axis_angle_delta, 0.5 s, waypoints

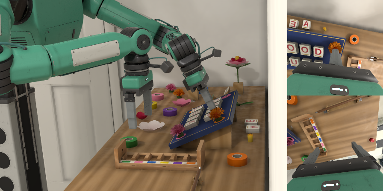R 515 -288 197, -1 -1 -100, 0 -100 1, 110. L 645 4 148, 41 4 -91, 10 -100 0, 0. Base. Camera 972 -1443 578, -35 90 -25, 94 34 -8

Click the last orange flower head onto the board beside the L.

right position: 0.1 0.0 0.0; rotation: -0.67 0.74 -0.01 0.1
left position: -3.1 4.6 1.9; rotation: -0.16 0.61 0.78 1.3; gripper: 6.8
base: 0.0 0.0 0.0
